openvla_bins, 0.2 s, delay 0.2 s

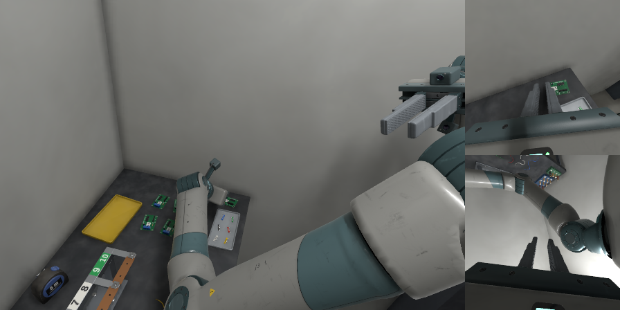R 251 -43 431, -79 41 -46, 57 19 -80, 28. L -50 134 1011, 21 19 96, 90 34 -27, 17. Camera 744, 12 -79 -60

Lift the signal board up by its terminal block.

128 128 128 168 107 151 56 128 129 129 128 128 128 34
